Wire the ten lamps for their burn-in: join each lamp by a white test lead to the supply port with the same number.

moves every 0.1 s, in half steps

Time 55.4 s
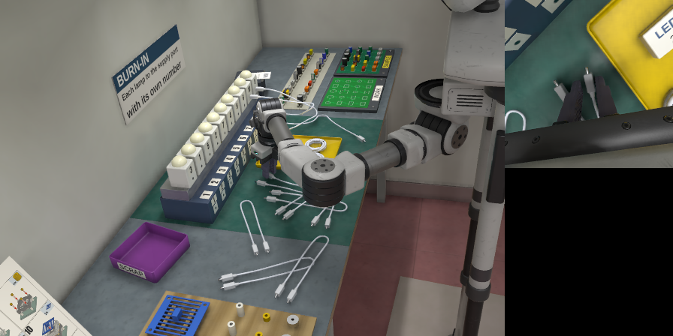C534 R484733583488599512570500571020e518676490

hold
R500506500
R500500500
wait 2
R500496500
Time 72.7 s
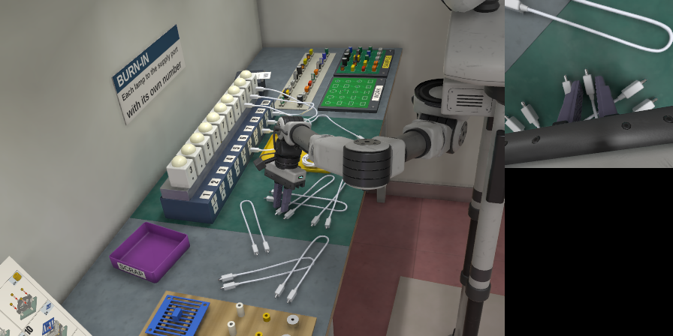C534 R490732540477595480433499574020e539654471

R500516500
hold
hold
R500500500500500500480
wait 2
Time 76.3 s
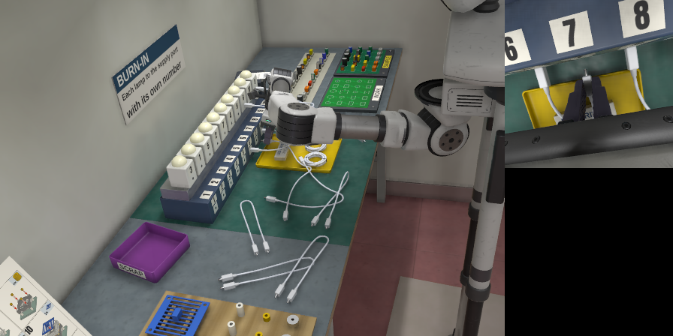C534 R484728624472596509531500595011e507660530

hold
hold
hold
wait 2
R490500503502500504500
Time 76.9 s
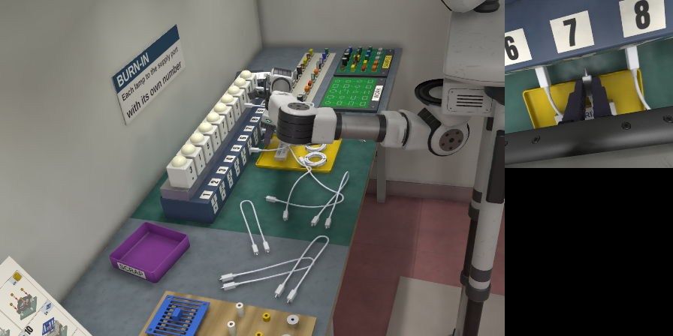C534 R484728624472595509531500595011e507660529

R481498507503500505500
R479500508
R483500506
R485500505
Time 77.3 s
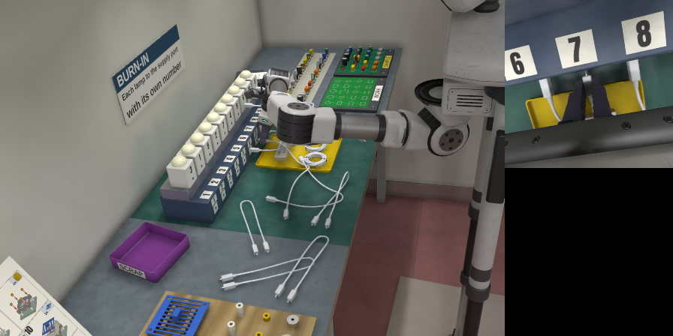C534 R480728625470595510531500595011e507660530

R485500505
R481500507
R478500506
R478502506
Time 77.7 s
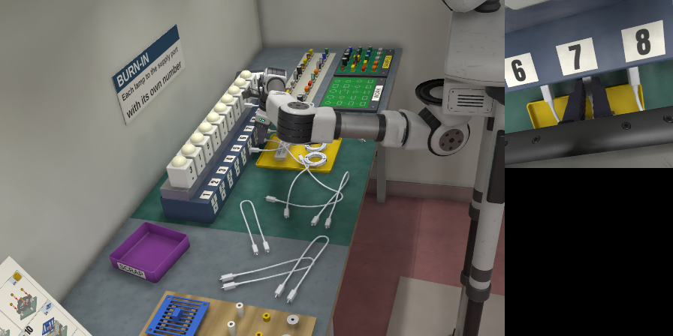C534 R478727626471595509531500595011e507661532

R478502506
hold
hold
R489502501
R494502501
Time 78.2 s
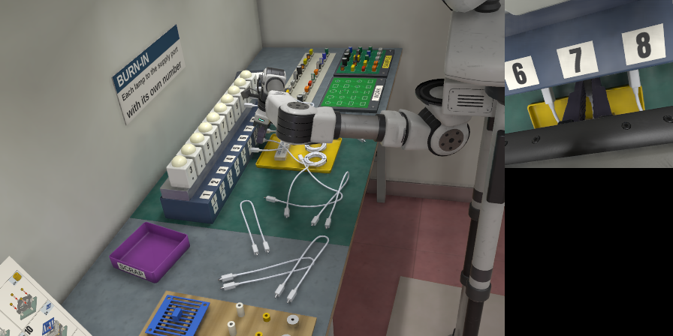C534 R478727626471595510531500595011e507661532

R497502499
R499500498
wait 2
R499500498500500500510
R499500498500500500509
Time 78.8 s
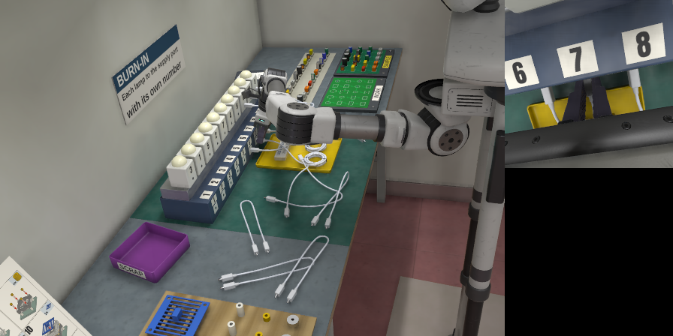C534 R478727626470595511531499595011e507661531

hold
hold
R500500500
hold
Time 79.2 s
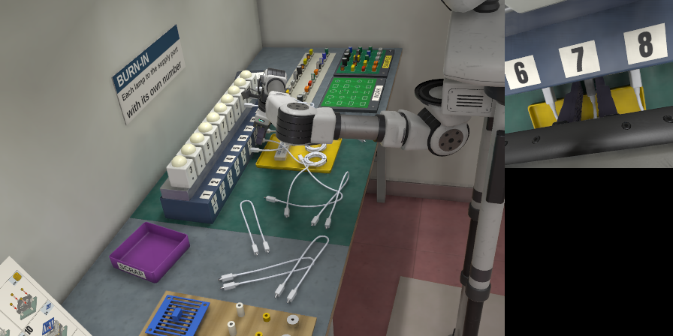C534 R478727626470595510531499595020e507661531

R506490499
R513472496
R526462485498504496500
R543466470496512491500e507488468
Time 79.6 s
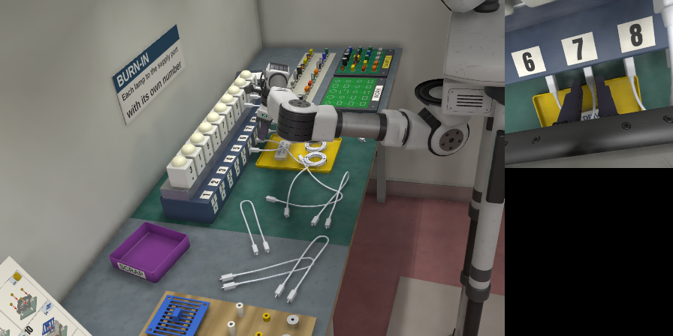C534 R482722624471595510533500594020e508658529

R557480457493520486500
R564488449493524481500
R566492448491526482500
R568492447491526482500
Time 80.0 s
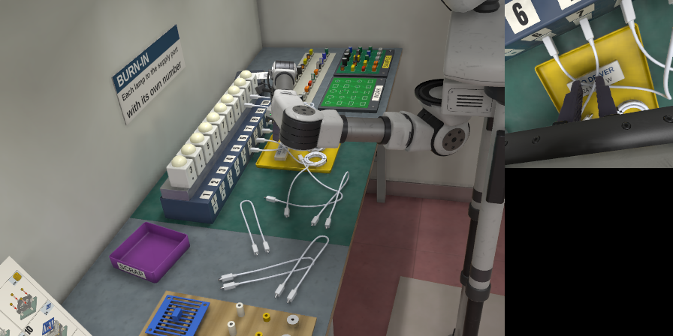C534 R495719614484598509549500587020e510657520

R561494452489524483500
R548496461491518487500
R531498476496512491500
R514498488497506495500
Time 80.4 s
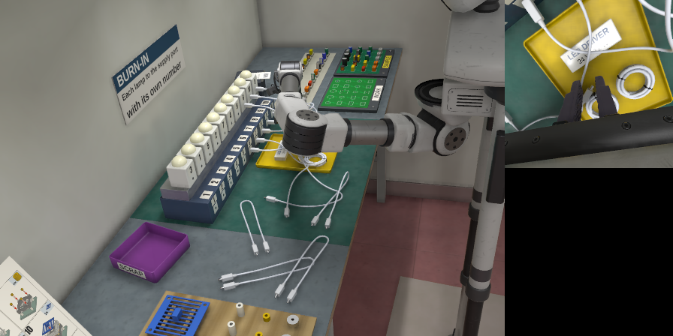C534 R503718607493600506559499581020e511657513

R503500496
hold
hold
hold
R503504496501510502500
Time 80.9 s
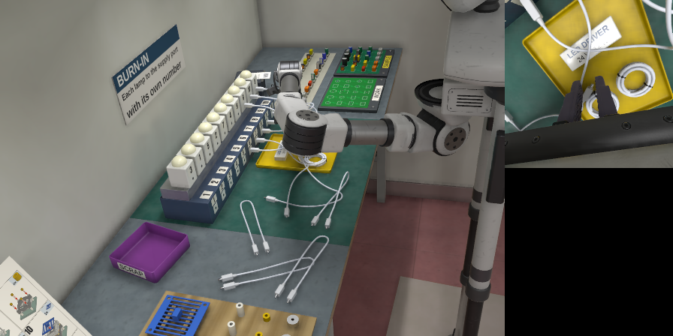C534 R503718607493600505559500581020e511657513

R506506490501522502500
R509508487504530503500
R509510487504534503500
R509512487504536503500
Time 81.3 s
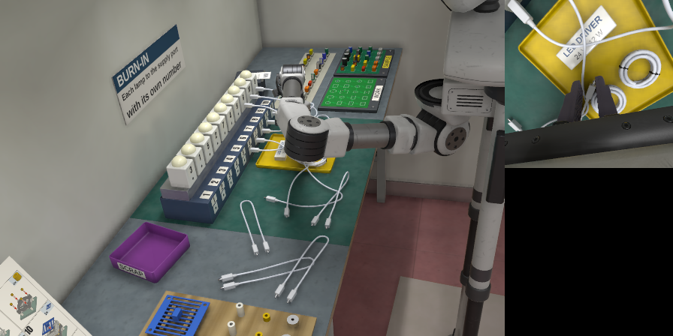C534 R505720604493599508573500568020e512659509

R512510488504536503500
R511510486504536503500
R511510486504536503500
R511512486505536502500
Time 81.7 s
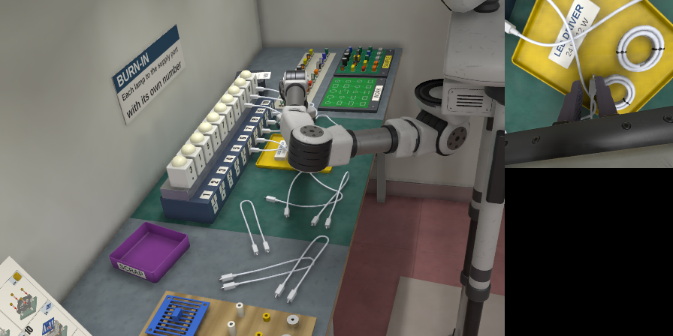C534 R507722601493599513588500547020e513663504

R511510486504536500500
R510510488503532501500
R509508491503524501500
R504504494503514501500
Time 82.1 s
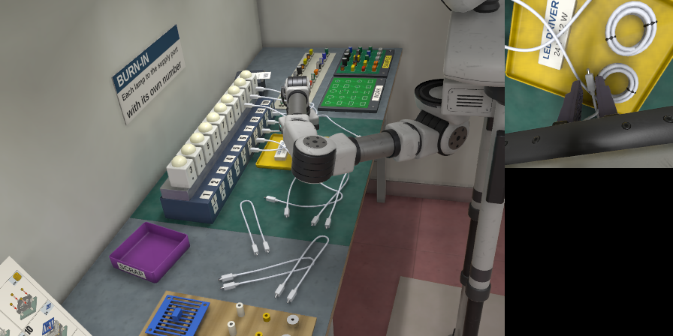C534 R509724599496599517596500526020e514667499

hold
R500500500
hold
hold
hold
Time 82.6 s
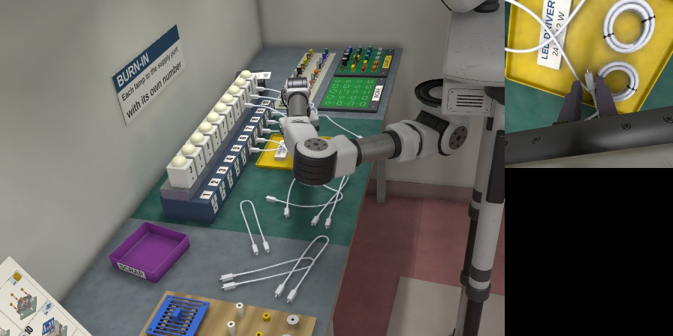C534 R509724599496598517597500524020e515667498

R503512496490498498500
R503524492482498495500
R502530495485500496500
R499528498
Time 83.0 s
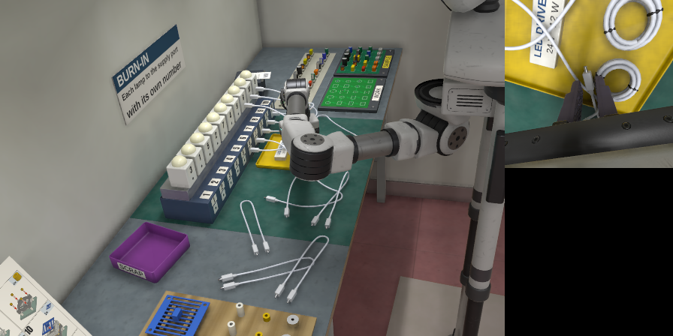C534 R509728598498600509597500525020e513666502

R499518498
hold
hold
R500504500500500500480
hold
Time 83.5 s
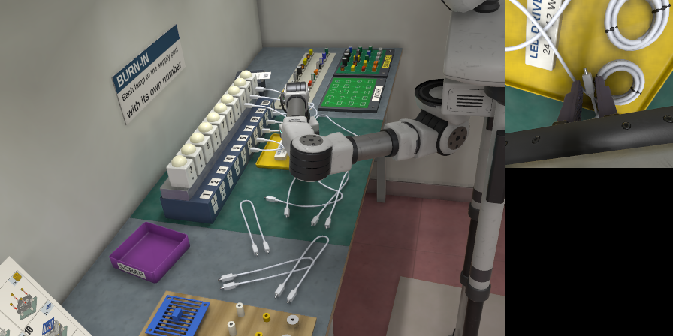C534 R509730598498600509597500525020e513667502

hold
hold
hold
hold
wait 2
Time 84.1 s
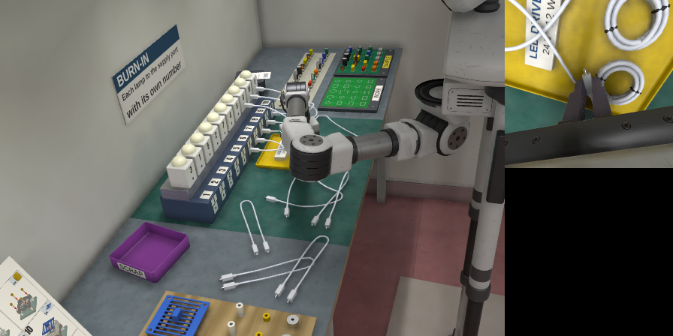C534 R509730598498600509597500525011e513667502

R493484499500488500500
R484470499500478500500
R472470498501470502500
R464486495503464501500
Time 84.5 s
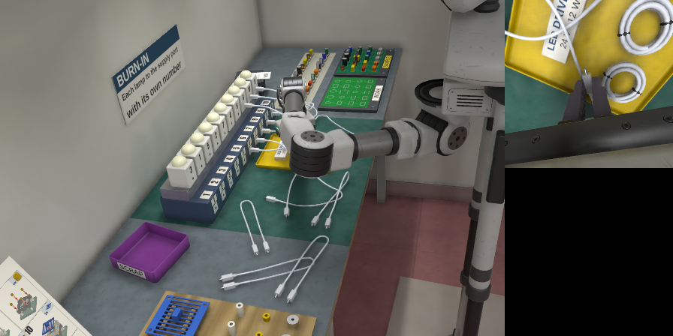C534 R505725597496600509592500540011e513665502

R459496493503462501500
R458500492501462502500
R461498493501462502500
R461498493501462502500
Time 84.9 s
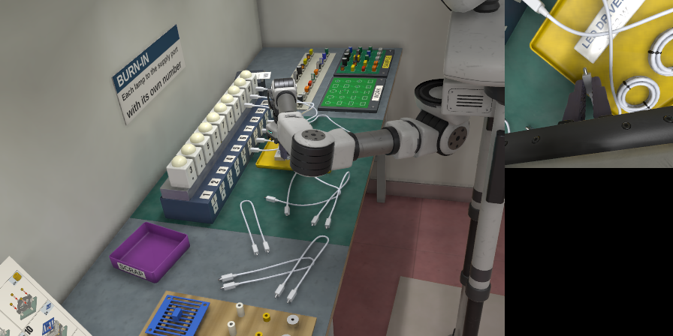C534 R496725596493599508575500566011e514663502

R461500493501462502500
R459500493501462502500
R460500495502462504500
R457500494502462504500
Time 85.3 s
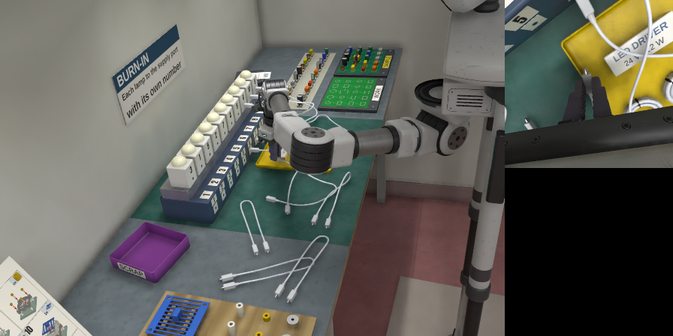C534 R489725595490599507557500582011e514662502

R452502497501462502500
R445504502501464502500
R443506506501468502500
R446508508501474502500
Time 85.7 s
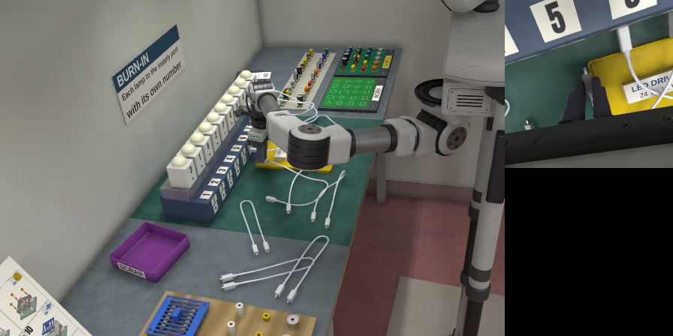C534 R478726595488599505535500594011e512662506

R465506506500484500500
R487502504
hold
hold
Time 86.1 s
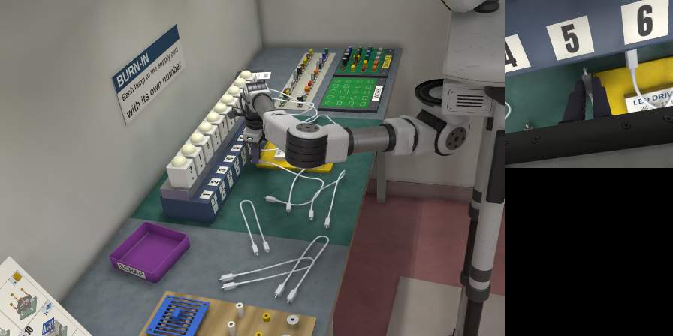C534 R475727596488599504531500595011e511663508

hold
hold
R490500503
R480502505
R478502506
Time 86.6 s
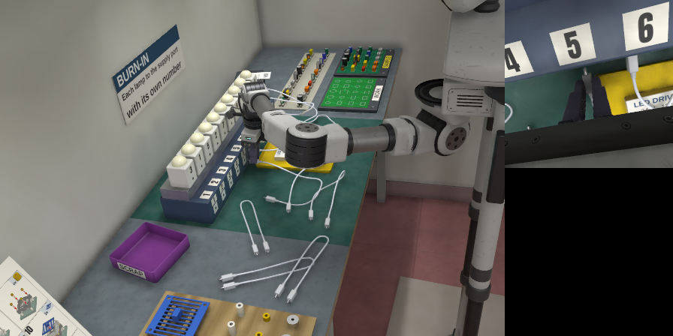C534 R473727596488599504531500595011e511663509

R483500506
R485500505
R485500505
R478500506
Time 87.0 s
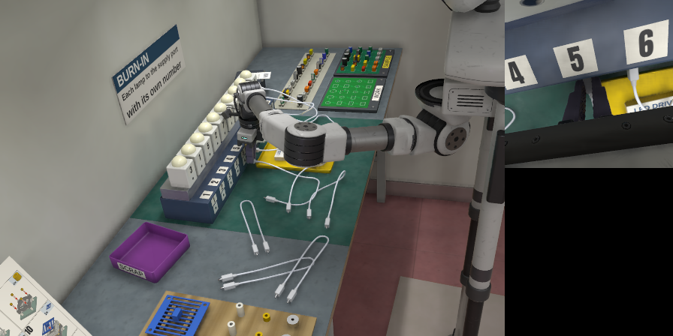C534 R470727597489599504531500595011e510664511

R477502507
R478502506
R482502504
hold
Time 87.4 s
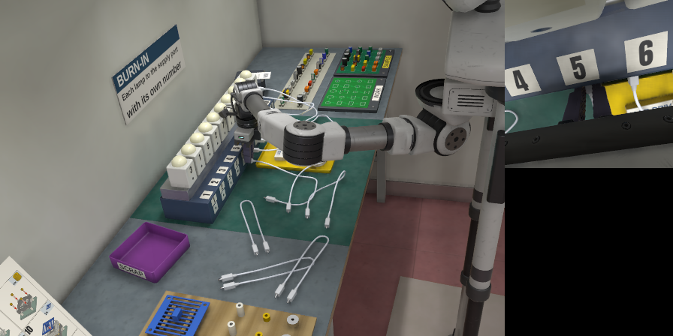C534 R469727598490599503531500595011e510664513

hold
R488502503
R494502501
R496502500
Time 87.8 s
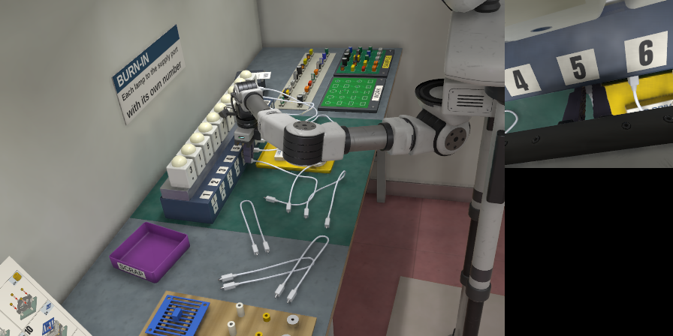C534 R469727598489599503531500595011e510664512

R498502501
R498502501501498502500
hold
hold
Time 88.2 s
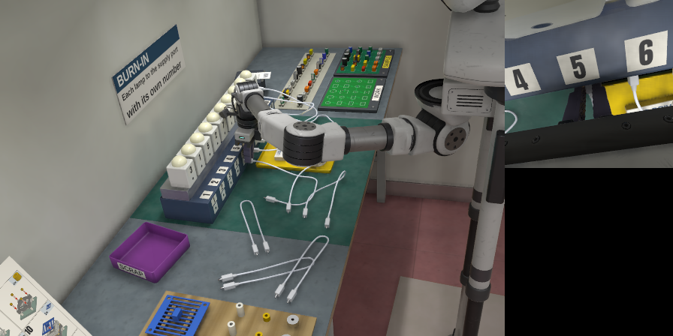C534 R469727598489599504531500595011e510664512

hold
hold
hold
hold
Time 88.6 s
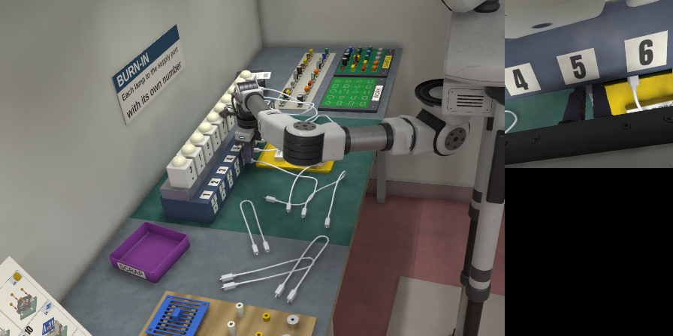C534 R469727598489599504531500595011e510664512

hold
hold
hold
hold
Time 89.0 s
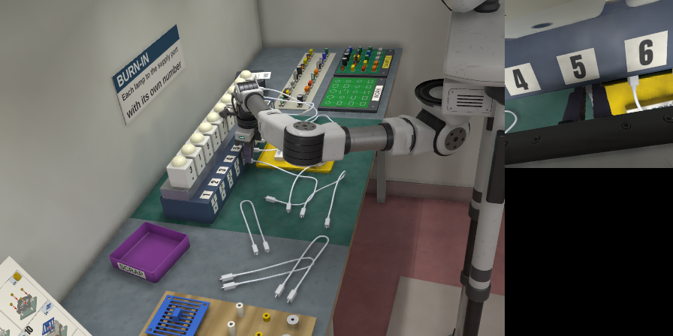C534 R469727598489599504531500595011e510664512

hold
hold
hold
hold
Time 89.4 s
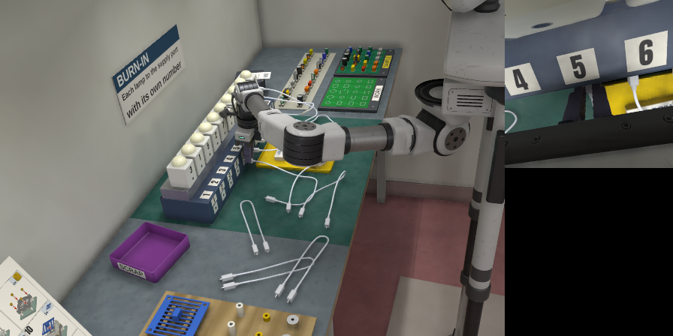C534 R469727598489599504531500595011e510664512

hold
hold
hold
R498502501501500502510
R498502501500500500509
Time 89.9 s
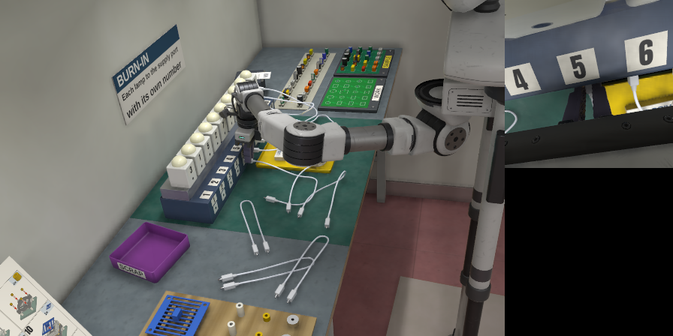C534 R469727598488599504531500595011e510664512

hold
hold
hold
hold
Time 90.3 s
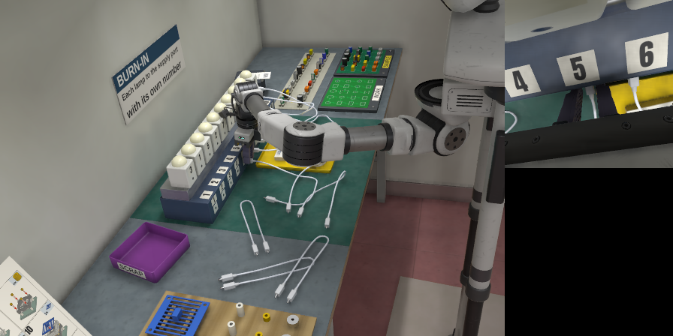C534 R469727598489599504531500595020e510664512

R502500499
R506486495501498502500
R512466488501492502500
R520462472500478500500
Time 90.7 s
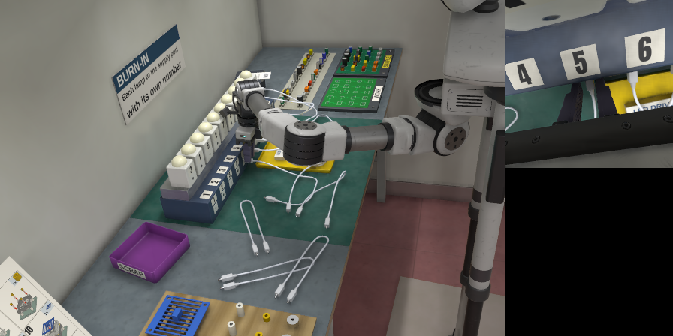C534 R470724597488599504529500596020e511662511

R528480453500460500500
R531496436501444502500
R532502429501438502500
R534500428498436501500
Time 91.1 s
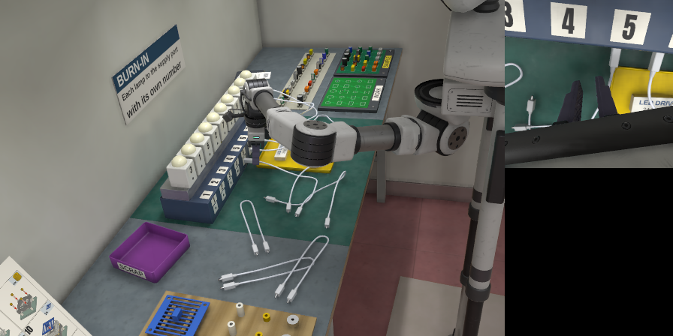C534 R476721585486599500494499600020e516657501

R535502430498434501500
R536502427498434501500
R536502427500436500500e535488449
R536502427500436500500e536490451
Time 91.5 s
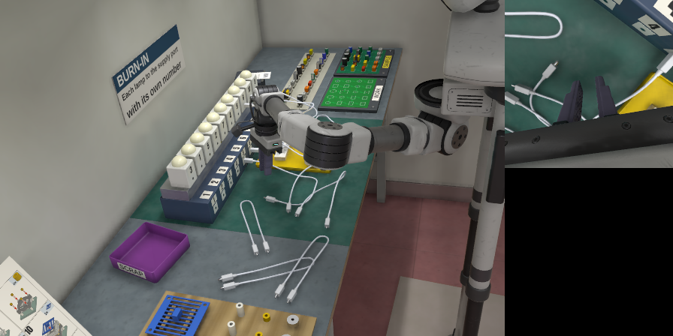C534 R483721570487599493450500587020e523653490

R534502428498434501500
R534502428498434501500
R536502427498436501500
R536504427497436499500e542496455
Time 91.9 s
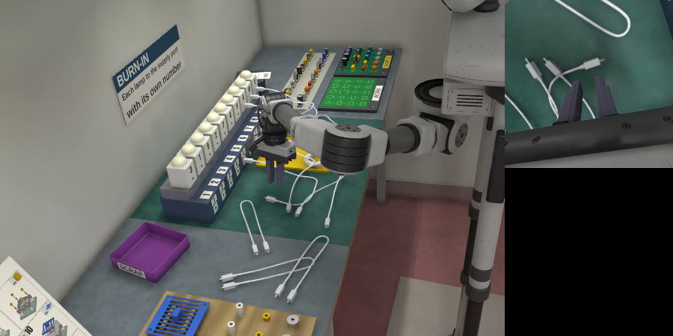C534 R490722555491599487416499555020e531650481

R533502431497436499500e537520453
R528502439497446499500e533524457
R524502453498458501500
R515502471498474501500
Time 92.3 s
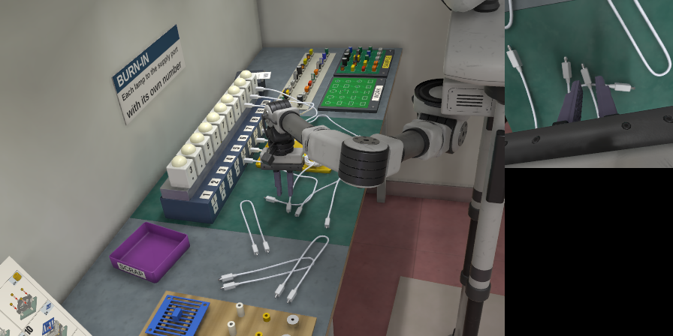C534 R495722542497599484402500519020e538653472

hold
R501500497499498498500
hold
R500500500500500500500
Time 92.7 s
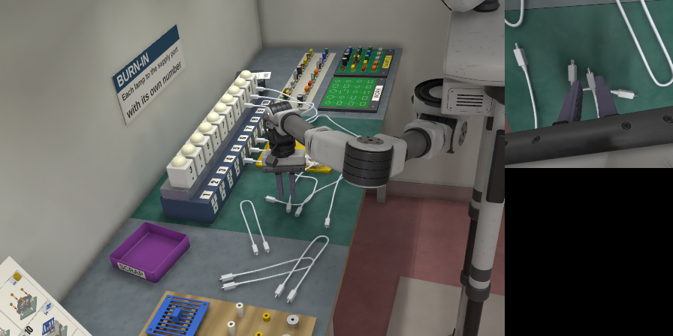C534 R496722541498599483401500514020e539653471

R500516504
R499540512
R500552513
R500548509
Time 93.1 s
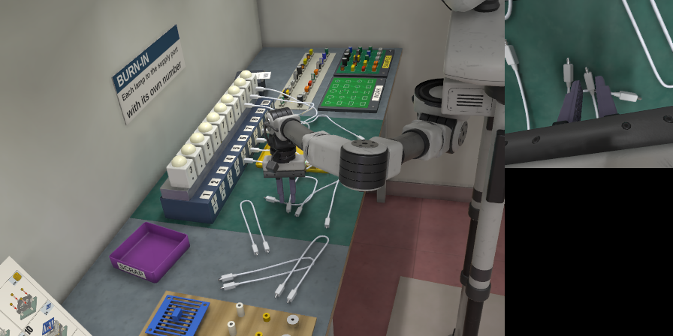C534 R496729542498599483401500514020e537656472

R501530502500498500500
hold
R500502500
R500500500500500500480
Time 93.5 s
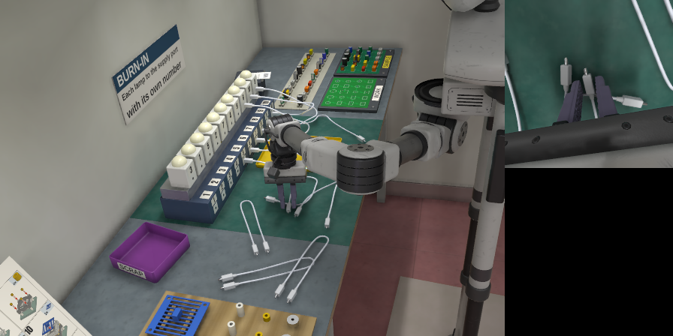C534 R496733543498599483401500513020e536657473

hold
hold
hold
hold
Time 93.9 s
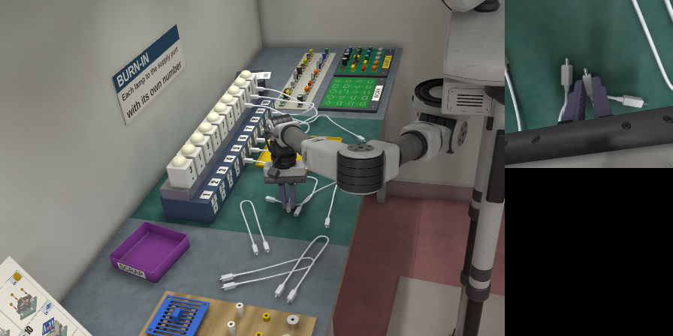C534 R496733543498599483401500513011e536657473

hold
hold
hold
hold
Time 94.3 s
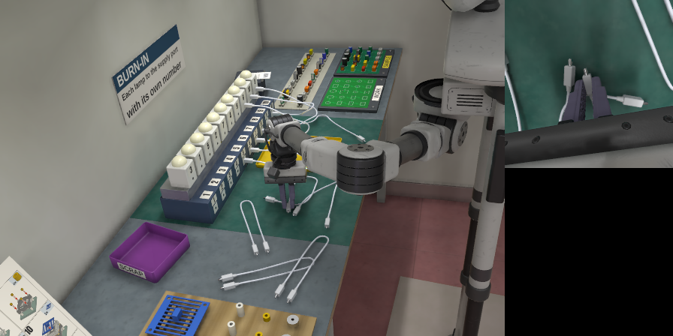C534 R496733543498599483401500513011e536657473

hold
R495472503500506500500
R487444509500516500500
R471428523500532500500
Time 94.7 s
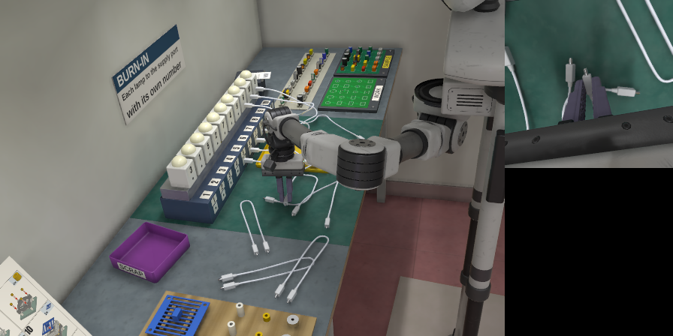C534 R495725544497599483402500520011e536655473

R459434538500546500500
R448444552500558500500
R444452559500564500500
R443458566501568502500
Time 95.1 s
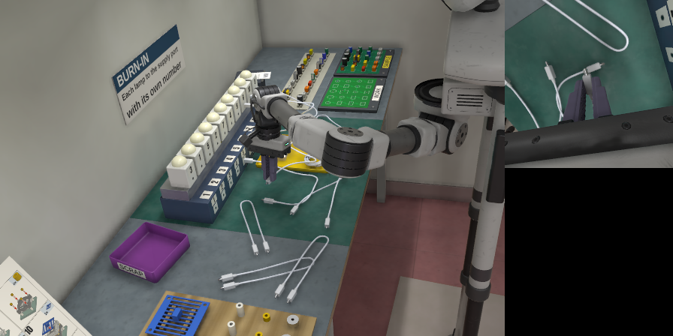C534 R484714555491599486419500558011e530652481

R446462567501568502500
R450468571501568502500
R457470577500568500500
R464476582500568500500
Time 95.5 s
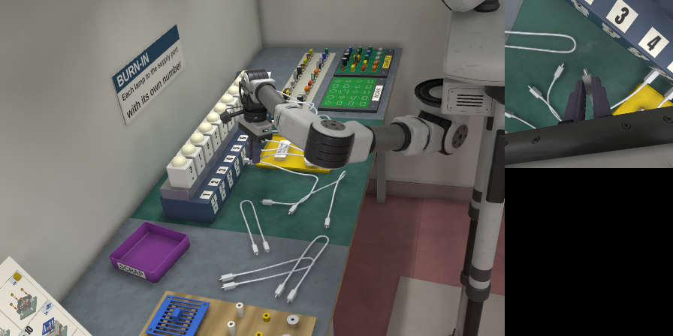C534 R475707570485599492456500590011e522652491

R471480586500568500500
R472484589501568502500
R473486591501568502500
R472486587500566500500
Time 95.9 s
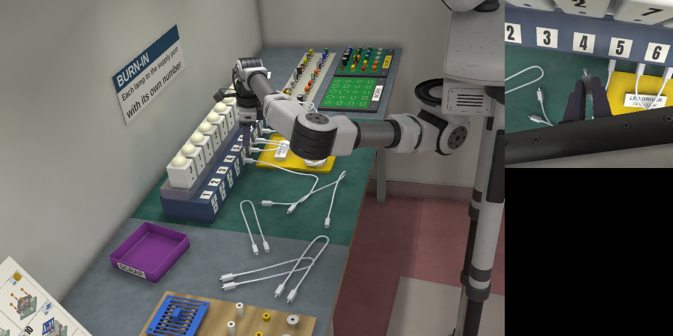C534 R469704588483599500502500600011e515654504

R469488582500562500500
R460490564501544502500
R454496543501526502500
R468498520500512500500
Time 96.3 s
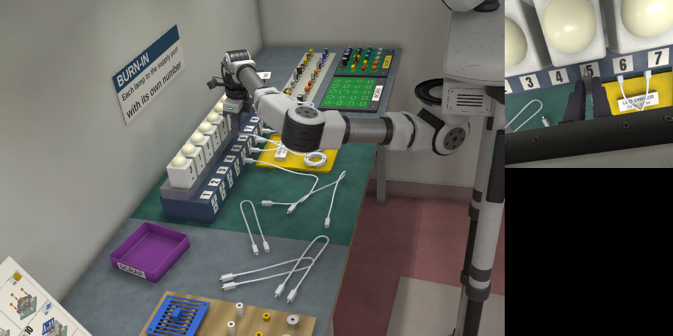C534 R461703600484599505530500595011e510656516

hold
hold
hold
R496500500501500502500
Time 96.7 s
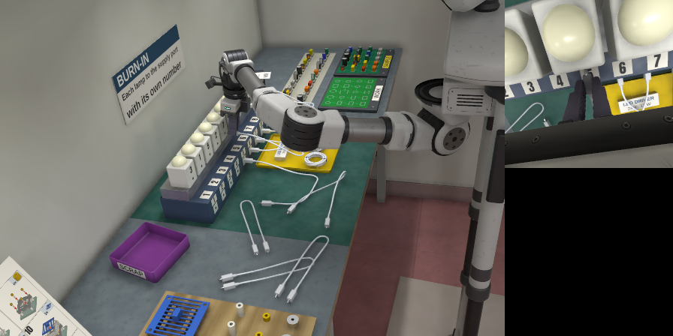C534 R460703600484599505531500595011e510656517

R494500501
R491500500
R490500503
R487500504
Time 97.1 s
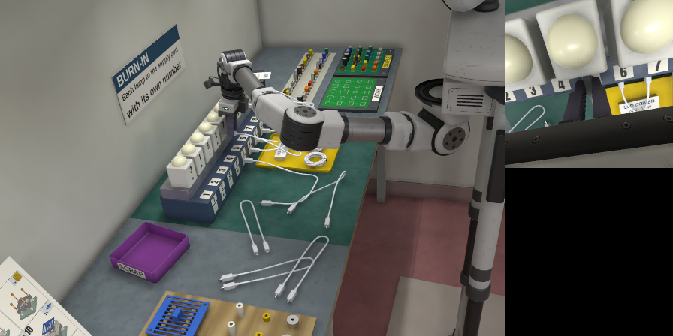C534 R459703601483598505531500595011e510657518

R485500505
R482500504501500502500
R480500505
R478500506
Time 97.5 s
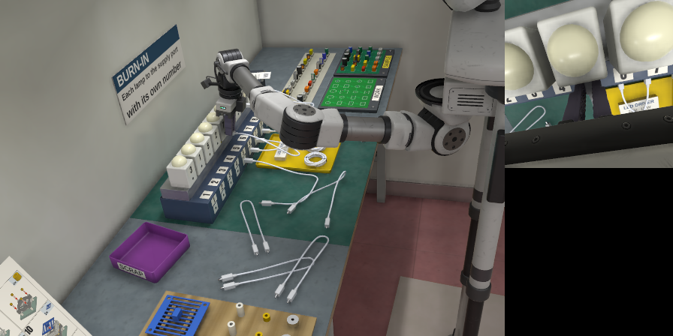C534 R457703601485599505531500595011e509657520

R478500506
R482500504
hold
R489500501
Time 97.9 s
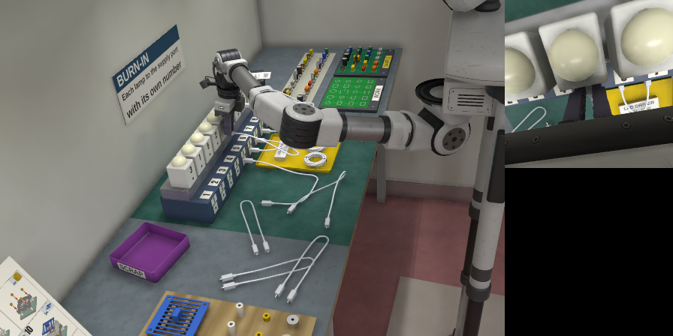C534 R457703601485599504531500595011e509657521

R496500500
R497500499
R499500498
R499500498
